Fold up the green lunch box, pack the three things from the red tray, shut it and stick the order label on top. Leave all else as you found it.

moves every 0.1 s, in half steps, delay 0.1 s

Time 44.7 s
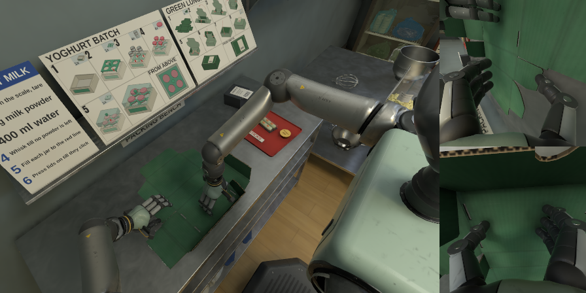C549 R489715365499600500434499425090t500449645i523558646m500557646r477550646e542601398 L436705349551563559459578452077t500551645i523456646m500456646r477456647e449622257

L509466509t500493501
Rt500497501m500498501 L515460515t500492501
Ri500498501r500503501 L524454525t500491501
Rm500499501 L532454534t500490501
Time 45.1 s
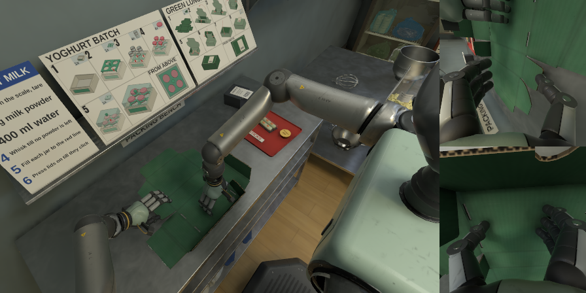C549 R489715365499600500434499425091t500449645i523557646m500557646r477550646e543601398 L438697351551563559459578452076t500550645i523456646m500456646r477456647e448619254

Rt500497501 L543460545
Ri500499500 L549472553t500494500i500501500m500501500r500501500
Rr500504500 L552496561502502498500i500504500m500504500r500504500e504508530
Rt500496500m500499500 L550522563500500500500t500500499i500505500m500506500r500505500e505516544
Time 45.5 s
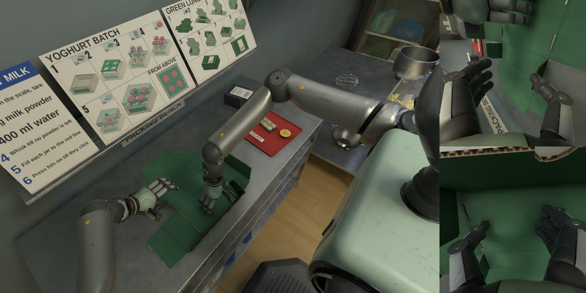C549 R489715365499600500434499425091t500449645i523557646m500557647r477550646e543601398 L445690360551563559459578453065t500539645i523456646m500456646r477457647e448617255

L540544556498500502500t500499500i500505500r500505500
L527560546496500504500t500499500i500505500m500505500r500505500
L516564533496500504500t500497501i500507500m500507500r500507500
L512558523496500504500i500510500m500509500r500510500
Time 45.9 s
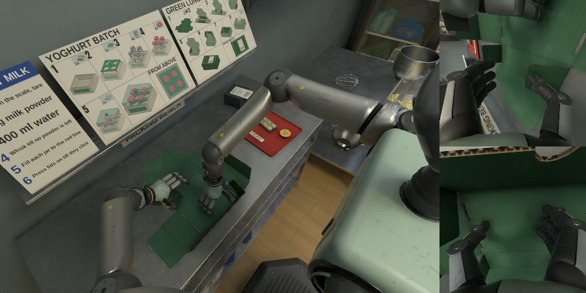C549 R489715365499600500434499425091t500449644i523557646m500557646r477550646e542601398 L453702371550565557457576451053t500534645i523464647m500463646r477464647e451623268

L505542514t500496500i500505500m500505500r500505500
L502516506498498502500t500497500i500505500m500505500r500505500
L489488491494498506500t500495500i500505500m500505500r500505500
L470464470489500511500i500505500m500505500r500505500
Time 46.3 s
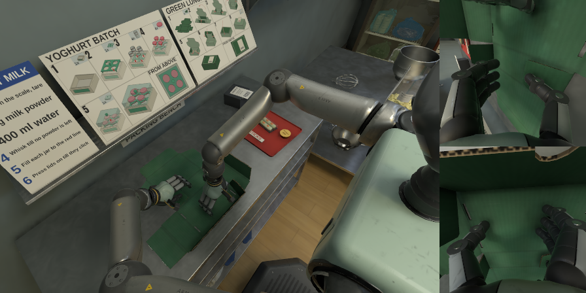C549 R489715365499600500434499425091t500449644i523557646m500557646r477550646e542601398 L452706372548568555455573449041t500529645i523471647m500471646r477471647e452624270

L464464462481500517500t500496500i500505500m500505500r500505500
L468480466473500524500t500497500i500505500m500505500r500505500
L476496471466502528500t500496500i500505500m500505500r500505500
L479504479460502531500t500499500i500501500m500501500r500501500
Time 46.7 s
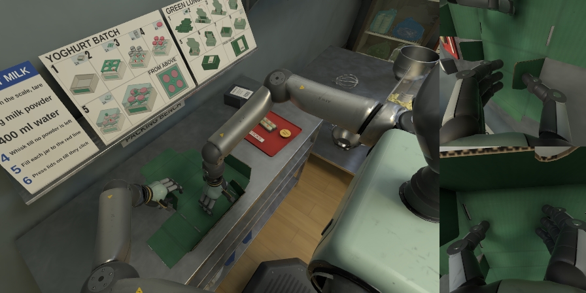C549 R489715365499600500434499425091t500449644i523557646m500557646r477550646e543601398 L445701364538582543446557438032t500525645i523476647m500476646r477476647e450615269

L483510487456502527500t500492498i500504499m500504499r500504499
L488512497451504523500t500499500i500502500m500501500r500502500
L492512503451506519500t500497500i500504500m500504500r500505500
L496510502457504517500t500498501i500503500m500504500e587494637
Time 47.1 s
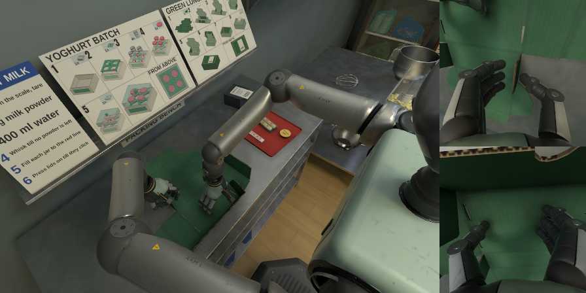C549 R489715365499600500434499425091t500449644i523557646m500557646r477550646e543601398 L441704361522597512437524426025t500521644i523479646m500479646r477480646e455607286

L496510500461504517500t500498500i500501500m500501500r500501500e604514630
L498504504475502512500t500490497i500505499m500505499r500505499e586524593
L503500508t500499500i500501500m500501500r500501500
Lt500496499i500502500m500502500r500503500
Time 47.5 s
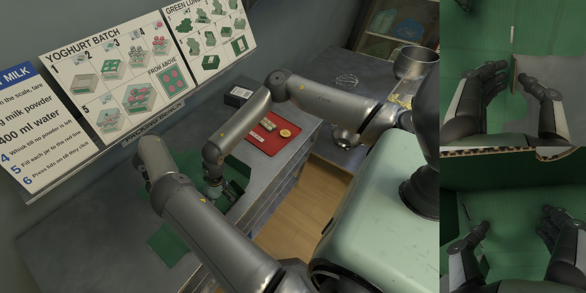C549 R489715365499600500434499425091t500449644i523558646m500558646r477551646e542601398 L440705361513599489434501425015t500516643i523483646m500483646r477484646e473609312

Lt500503502i500499501m500499501r500498501
Lm500500501
hold
hold
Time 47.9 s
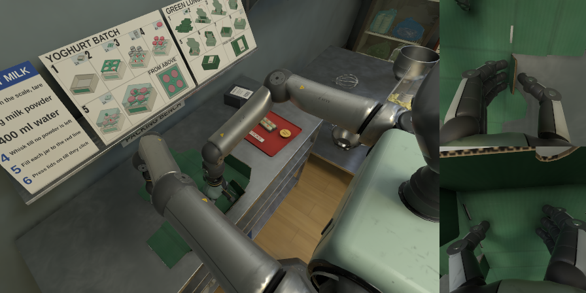C549 R489715365499600500434499425091t500449644i523557646m500557646r477550646e543601398 L440705361513599489434500425018t500518645i523483647m500482647r477483647e474609312

hold
L502502498
hold
L502502498
hold
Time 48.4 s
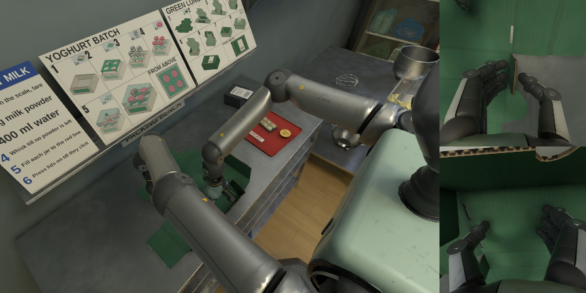C549 R489715365499600500434499425091t500449644i523557646m500557646r477550646e542601398 L440706361513599489434500425018t500519645i523482647m500483647r477483647e474609312

hold
Lt500499500i500501500m500501500r500501500
Lt500495500i500505500m500505500r500505500
Li500506500m500506500r500506500
Lt500495500i500506500m500506500r500506500
Lt500495500i500506500m500506500r500506500
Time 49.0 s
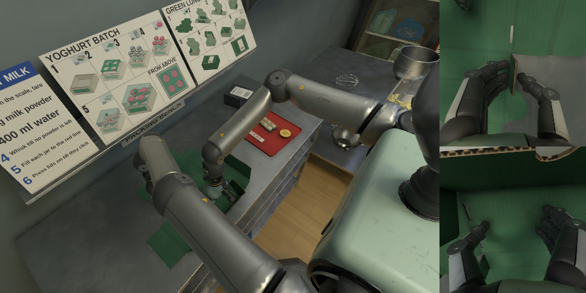C549 R489715365499600500434499425091t500449644i523557646m500557646r477550646e542601398 L440706361513599489434500425011t500516645i523486647m500486647r477486647e474609312

Lt500495500i500506500m500506500r500506500
Lt500495500i500506500m500506500r500506500
Lt500495500i500505500
Lt500497499i500501499m500502499r500502499
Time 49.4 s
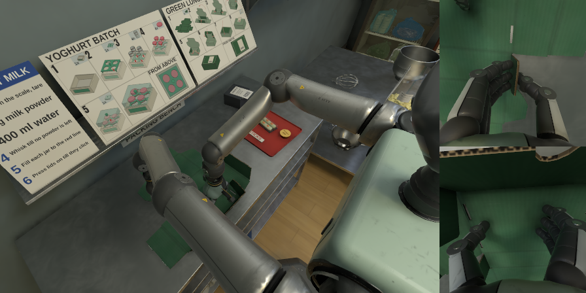C549 R489715365499600500434499425091t500449644i523557646m500557646r477550646e542601398 L440706361513599489434500425001t500511645i523493647m500492647r477492648e474609312

Lt500493496i500502498m500503497r500504497
Lt500490495i500504498m500505497r500505497
L502498502498502500500i500504498
L500492504i500505498m500506498r500506498
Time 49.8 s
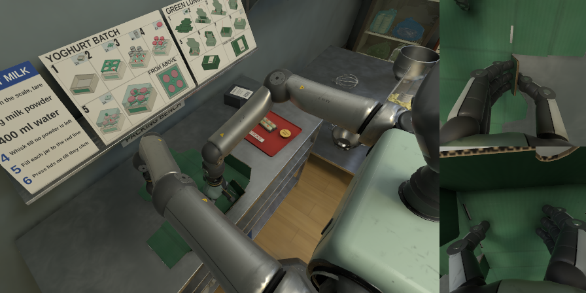C549 R489715365499600500434499425091t500449644i523557646m500557646r477550646e542601398 L440706361513598489434500425000t500510645i523493647m500493647r477492647e474609312

L502488502
L506486496
L511482487502500502500
L517482479502500504500
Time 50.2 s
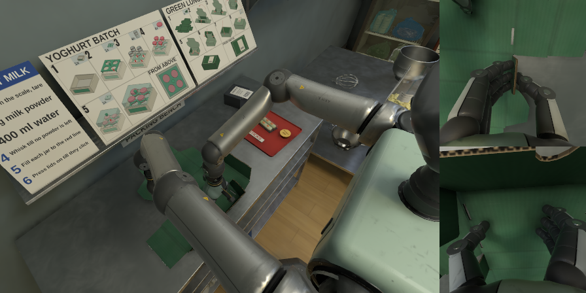C549 R489715365499600500434499425091t500449644i523557646m500557646r477550646e542601398 L441704360513599489433500426000t500510645i523494647m500493647r477493647e471607310

L524484472506500508500
L528488472511500511500e437466418
L530492472515500515500
L532496472517500517500
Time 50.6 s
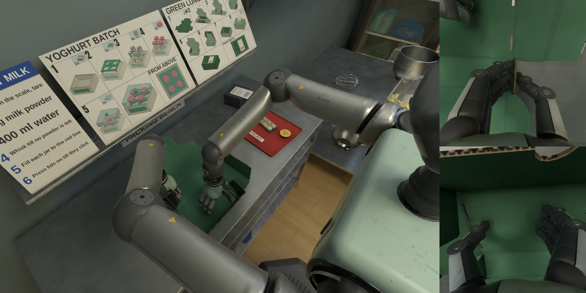C549 R489715365499600500435499424091t500449644i523557646m500557646r477550646e543601398 L446702356503600497433500426000t500510645i523494647m500493647r477493647e458600292

L530500474517500519500
L528506474519500521500
L528510474519500521500
L528514474519498521500
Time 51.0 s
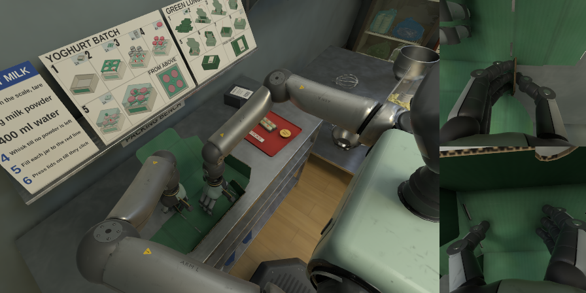C549 R489715365499600500435499424091t500449644i523557646m500557646r477550646e542601398 L451702352486598513433500426000t500510645i523494647m500493647r477493647e451599278

L526520474519500521500
L527522476517500519500
L525524478513500515500
L519526481511500511500
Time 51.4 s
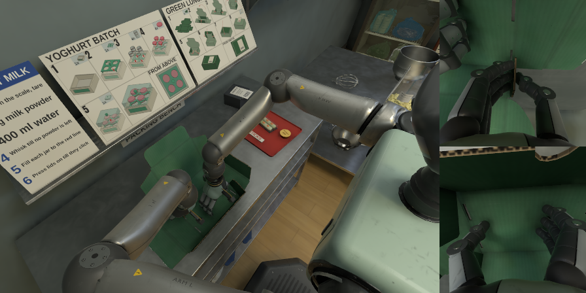C549 R489715365499600500435499424091t500449644i523557646m500557646r477550646e542601398 L455705348471592526433500426000t500510645i523494647m500494647r477493647e449602271

L513522487504500506500
L507518490
R508514503 L504514494
R508500503
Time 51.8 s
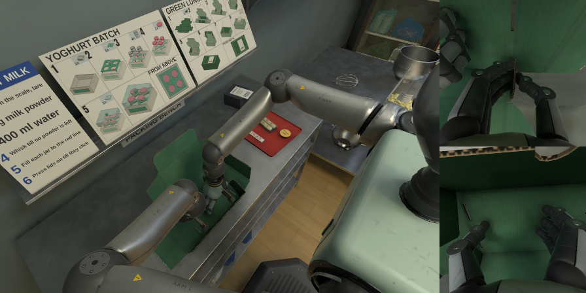C549 R489715365499600500435499424091t500449644i523557646m500557646r477551646e542601398 L456707347468590529433500426000t500510645i523494647m500494647r477493647e449603270

R508484503
R504468500t500501500r500498500
R504440498t500506500i500498500m500498500r500495500e504458502
R508416499t500499500i500499500m500499500r500499500
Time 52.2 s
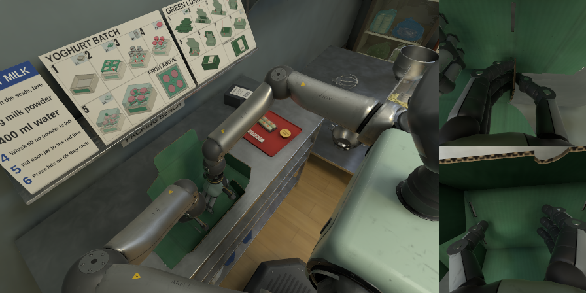C549 R490710365500600500434500425092t500447645i523557646m500556647r477552646e544599399 L457707347468590529433500426000t500510645i523494647m500494647r477493647e449603270

R510404503t500501500i500496500m500497500r500497500
R516406507t500501500i500494500m500495500r500497500 L504510496
R529412516496510504500i500494500m500495500r500496500
R548426525489524513500t500502500i500494500m500495500r500497500e586462559
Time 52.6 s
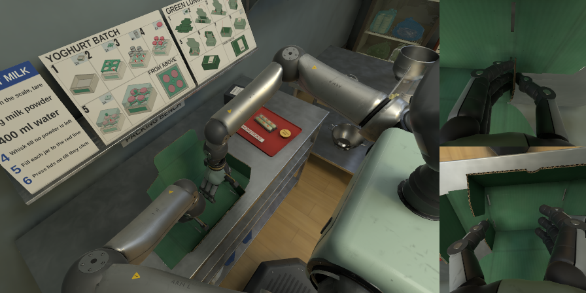C549 R493690366499600500434499425086t500448645i523552646m500552647r477548646e548586402 L457707347468590529433500426000t500510645i523494647m500494647r477493647e449603270

R564438536485534519500t500502500i500494500m500495500r500497500
R573448541483540521500t500502500m500495500r500497500
R577464545483542521500t500503500i500496500m500495500
R577482547487544521500t500503500m500496500r500498500
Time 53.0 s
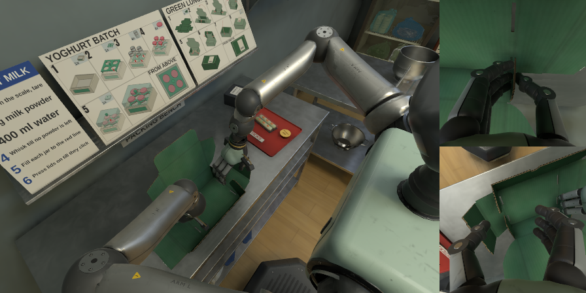C549 R506677375483598491417481447079t500450645i523546646m500547646r477545646e573581418 L457707347468590529433500426000t500510645i523494647m500494647r477493647e449603270

R577502547493546518500t500504500m500497500r500498500
R577518549495546516500t500504500i500498500m500497500r500498500e630534520
R579528549497548516500t500499500i500499500m500499500r500499500e633538510
R579532549497548518500t500503500i500497500m500497500r500497500e634544495
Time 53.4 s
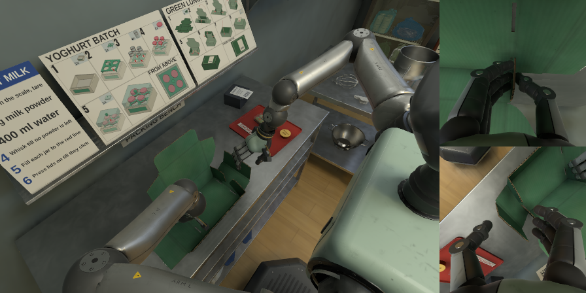C549 R523678387466594494408466480072t500454645i523543646m500543646r477543646e605587426 L457707347468590529433500426000t500510645i523494647m500494647r477493647e449603270

R581534551497548518500t500502500i500498500m500498500r500498500e637552483
R579530551499548518500m500499500r500499500
R556522534499534512500t500505500i500497500m500497500r500497500
Rt500502500i500500501m500499500r500500501
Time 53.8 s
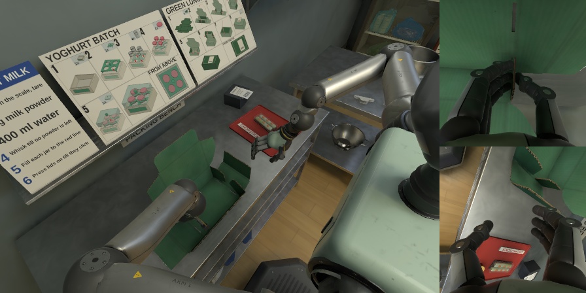C549 R541685399453588507413453515068t500456645i523541646m500541646r477541646e640599421 L457707347468590529433500426000t500510645i523494647m500494647r477493647e449603270

R500500500m500501500
Ri500501500m500501500r500501500
hold
hold
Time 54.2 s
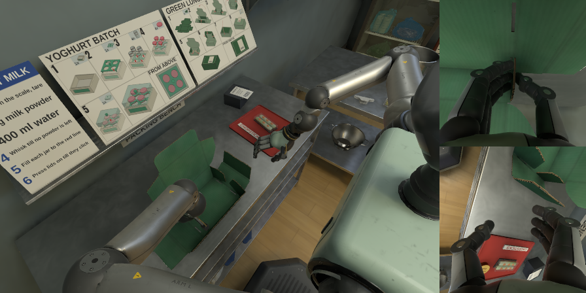C549 R541685399454588508413453515066t500457645i523541647m500541646r477541647e641599421 L457707347468590529433500426000t500510645i523494647m500494647r477493647e449603270

L503514492506500508500t500489495m500506498r500506498
L505520490513500515500t500485493i500507497m500508497r500508497
L507522488515498515500t500484492
L505522490513498515500m500509496r500509496e502522502
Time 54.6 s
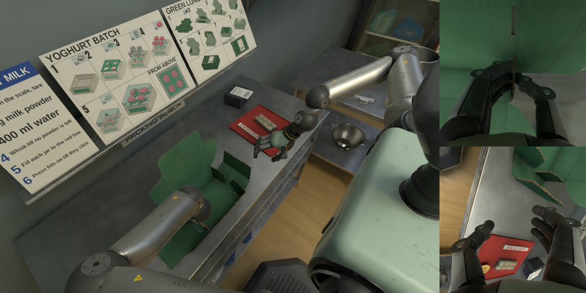C549 R541685399454588508413453515066t500457645i523541646m500541646r477541647e641599421 L458708346460585536433500426000t500509644i523494647m500494647r477493647e449606268

L503518492509500509500i500508497
R500500498
hold
hold
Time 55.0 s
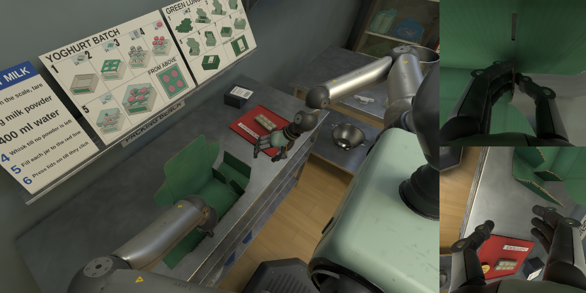C549 R541685399454588508413453515066t500457645i523541646m500541646r477541647e641599421 L458709346457581540433500426000t500509644i523494647m500494646r477494647e449607268

R494540502
R486578505
R477570491
R468544474500502500500e435510522
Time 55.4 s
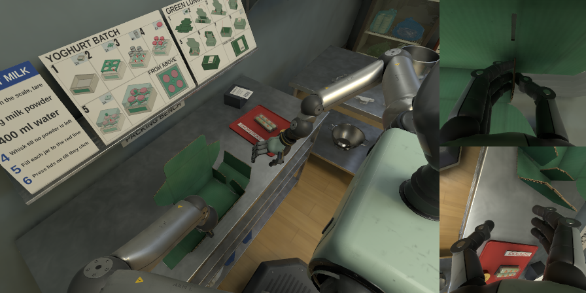C549 R539696400454588508413453515066t500457645i523541646m500541646r477541647e637602422 L458709346457581540433500426000t500509644i523494647m500494646r477493647e449607268

R463508458502510500500e417500521
R461482448502518500500e399490522
R454476441500516500500e381484516 L498510494498500500500
R448482441500508500500e376486508
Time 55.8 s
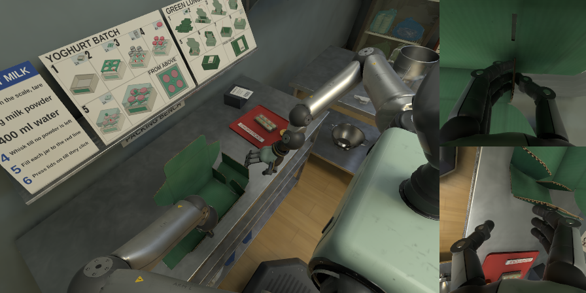C549 R529696389455588512415453524066t500457645i523541646m500541646r477541647e613601427 L458709346456581540433500426000t500509644i523494647m500494646r477493647e449608268

R446490439e376492498
R450496441e383496489
R452504445e393500481
R457510449500500502500e408504478
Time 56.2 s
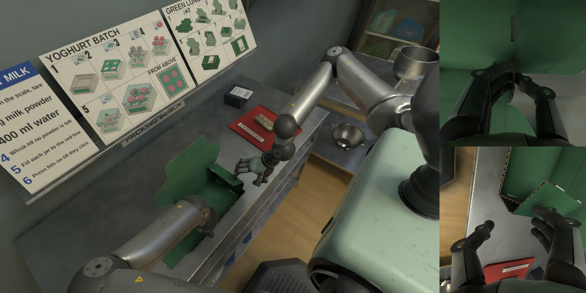C549 R519695378455588513415453525066t500457645i523541646m500541646r477541647e593600426 L458709346456581540433500426000t500509644i523494647m500494646r477493646e449607268

R463516452502500506500
R467520460505498510500
R469516478502498506500i500499501
R468512496498498496500 L502508498
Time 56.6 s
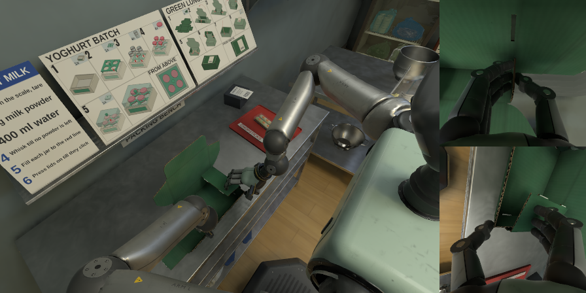C549 R510699368450585514418448523067t500456645i523544646m500541646r477541647e575604421 L458709345456581540433500426000t500509644i523493647m500494646r477495646e449607268

R466512506497500488500i500496501 Li500510495r500506497
R467516510495502478500i500495501 Li500513494r500503498
R469524510492506466500i500497501m500499500r500499500
R475534510489506457500t500508500i500495502m500496501r500497500 Lm500508497r500501500
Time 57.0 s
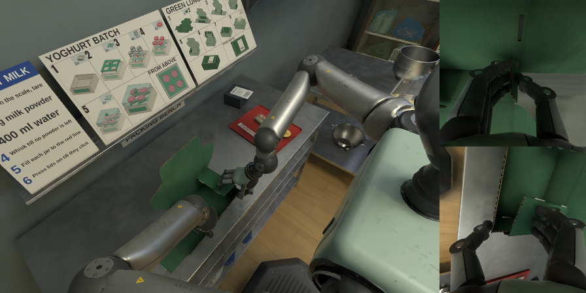C549 R505698369456589511414455526070t500454645i523545645m500542646r477541647e572603420 L457709345455580539434500425000t500510645i523490648m500494646r477498645e449607268

R483546509489506451500t500514499i500494503m500493501r500494500 Li500515493m500507497r500499501
R491558513489504449500t500517498i500492503m500492501r500493499e433510462 Li500514494m500506498r500504499
R498504502502498504500e504502504 L496504502500500498500
R500508502r500494501
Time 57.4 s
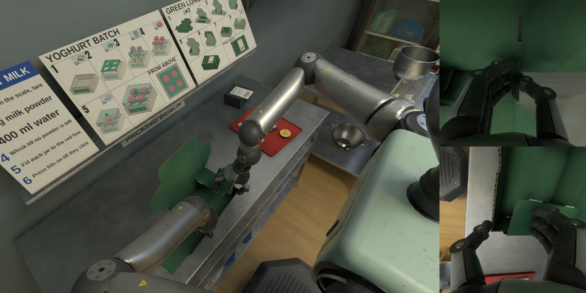C549 R503697369465593507411464530062t500458645i523542645m500538645r477536645e569600418 L456709345455580540435501424000t500510645i523490648m500495647r477499645e449608268

Rt500515498i500492501m500493501r500495500 L502500502498502500500
Rt500511498i500491500m500492500r500492500
Rt500511499i500491500m500491500r500491500 L506502494
Rt500506500i500494500m500494500
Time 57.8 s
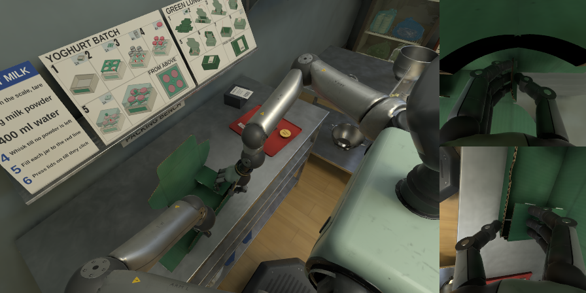C549 R501698369465593508411465529037t500474643i523531646m500528646r477531646e567601418 L456709346455580540434501425000t500510645i523492648m500495647r477498645e448607267

Rt500502500i500496500m500496500
Rt500500501m500497500r500495500
Rt500499501
Rt500499501m500500501
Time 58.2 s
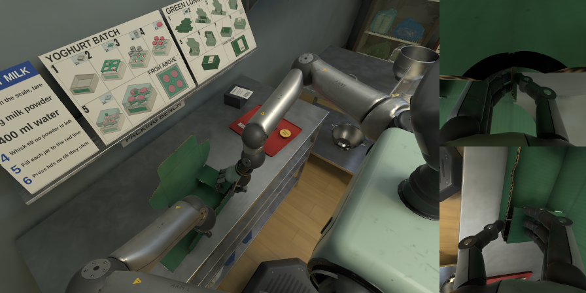C549 R502698369466594508411465529031t500475644i523527646m500524646r477528646e567600417 L456709345455580540434500425000t500510645i523492648m500495647r477498645e448607267

Rt500499501m500500501r500497500 Lt500484492r500505497
Rt500498501
R500502502498500496500t500484501i500513501m500516501r500513501
R496500504499498492500m500516500
R494500504499498492500i500511500r500512500
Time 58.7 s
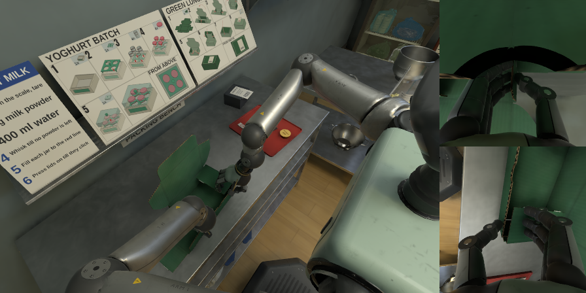C549 R502698369468594508410467529047t500467645i523533647m500532647r477532647e566600417 L456709345455580540434500425000t500510645i523492648m500495647r477498645e448607267

R494500502499498492500
R494500502499496492500
R494500504500496494500t500498500m500501500
R494500504500496498500t500514500i500487500m500485500r500485500
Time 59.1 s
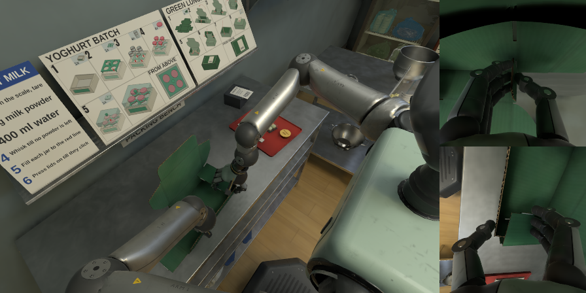C549 R500698370474596507408473527064t500459645i523541646m500540647r477540646e564599416 L456709345455580540434500425000t500510645i523492648m500495647r477498645e448607268

R496502502500494500500
R498504502500494500500
R498504502500494500500i500496500
R496502500500494500500
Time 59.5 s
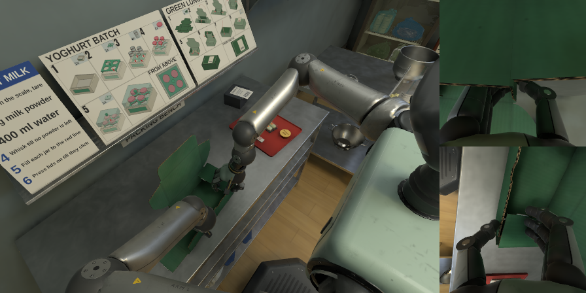C549 R499698371474596507406473523039t500469645i523529647m500526647r477528647e564599416 L456709345455580540434500425000t500510645i523492648m500495647r477498645e448607268

R496502500500494502500
hold
Rt500503499
hold
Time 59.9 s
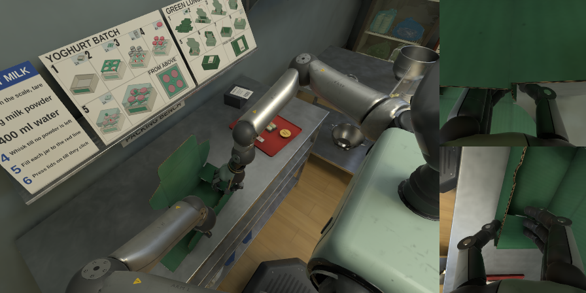C549 R498699371473596506406472519038t500469645i523528647m500525647r477526646e565600416 L456709345455580540434500425000t500510645i523492648m500495647r477498645e448607268

hold
Rt500502499i500501500r500500501
Rt500496500i500507500m500507500r500507501
Rt500486501i500516501m500518501r500517501
Rt500481500i500519500m500522500r500519500
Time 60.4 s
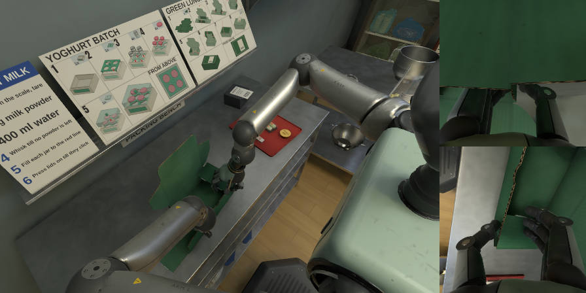C549 R498699371473596506406472520044t500467645i523532647m500529647r477529647e565600416 L456709345455580540434500425000t500510645i523492648m500495647r477498645e448607268

Rt500482499r500519499 Li500513494m500505498
Rt500490499m500509499r500515499
Rr500511499
Rt500499500
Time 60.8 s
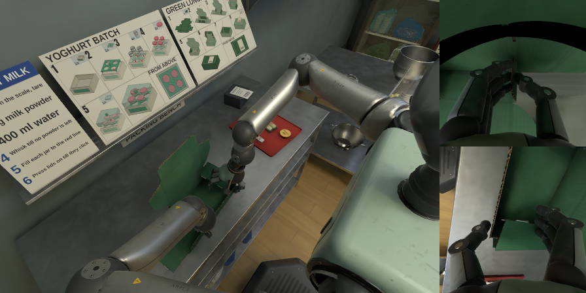C549 R498699371473596506406472520081t500450645i523548647m500548647r477552646e565600416 L456709345455580540434500425000t500510645i523492648m500495647r477498645e448607267

R502498500500498502500t500504500i500498500m500497500r500498500
R506496498501496508500t500508500i500494500m500494500r500491501
R508496497503494516500t500505500i500491500m500490500r500487501
R508494499503492518500t500498500i500489500m500489500r500487500
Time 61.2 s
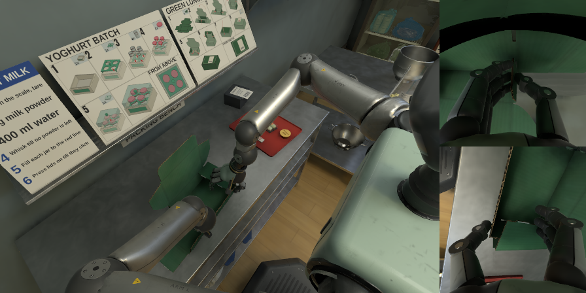C549 R498698371468595506407468518074t500453645i523545647m500545647r477550647e566600417 L456709345455580540434501425000t500510645i523492648m500495647r477498645e448607267

R508494499503492518500i500489500m500489500r500488500
R506496498503492518500i500495500m500495500r500489500
R504498494501496514500i500495500m500496500r500495500
R499496490501500508500r500495500
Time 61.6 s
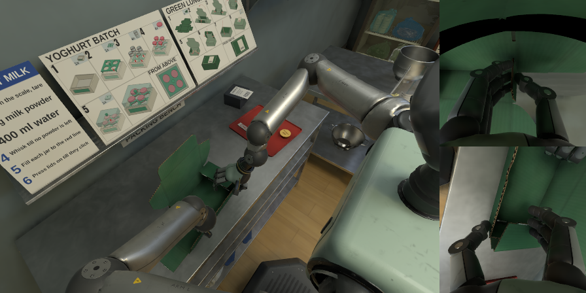C549 R499697371456589506411455512066t500451645i523535647m500534647r477537647e574602420 L456709345455580540434500425000t500510645i523492647m500495647r477498645e448607267

R495496488500502506500t500504500i500499500r500499500e488498495
R493498486500504504500t500517499i500493499m500493499r500493499e484498493 Le502502504
R493498486t500529496i500488497m500487497r500487497
R491498489t500532494i500485497m500485497r500485497
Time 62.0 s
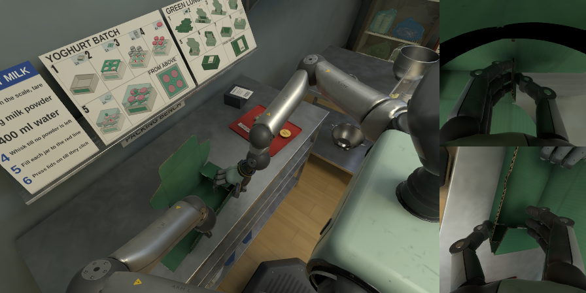C549 R498697368452588507413452513054t500458645i523529646m500529646r477532646e573603420 L456709346455580540434500425000t500510645i523492647m500495647r477497645e448608267

R495502490500498500500t500523495i500491498m500490498 Lt500485493i500513494r500507497
R493500490t500516495i500488498m500488498r500486498
R493500490500498498500t500491504i500504503m500504503r500503503
Rt500484505i500513503m500514503r500511503
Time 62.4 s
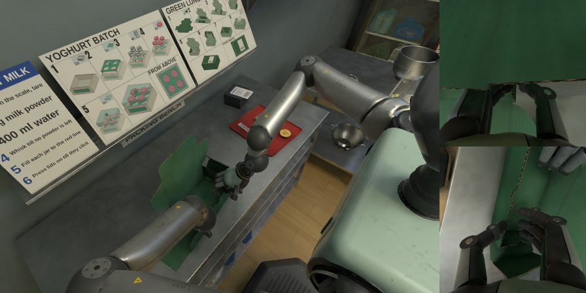C549 R497697366453588506413452512014t500483640i523515643m500515643r477517644e570603419 L456709346455580540434500425000t500510645i523492647m500495647r477498645e448607268

Rt500479505i500516502m500517502r500514502
Rt500484503
Rt500494500i500505500m500505500
Rt500501499 L502498500500500500500
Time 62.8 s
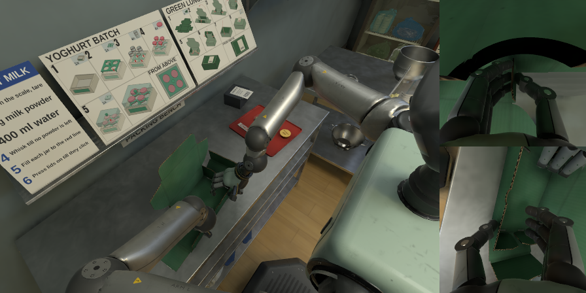C549 R496697366453588506413453512052t500462646i523531646m500531646r477531646e569603418 L456709345455580540434500425000t500510645i523492647m500495647r477498645e448607268

Rt500504499
Rt500504499
Rt500504499
hold
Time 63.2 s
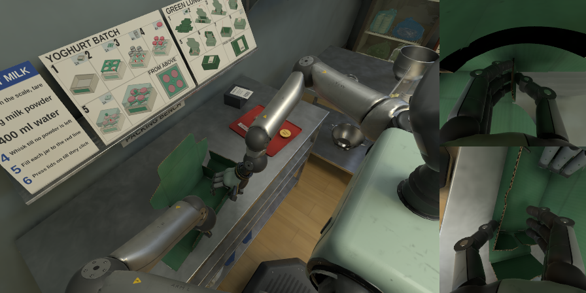C549 R496697366453588506413453512050t500464645i523531646m500532646r477531646e569603418 L456709346455580540434501425000t500510645i523492647m500495647r477497645e448607268

Rt500504500
R502496498t500502500
R510492495t500504500i500498500m500498500r500498500
R516486495t500501500i500499500m500499500r500499500
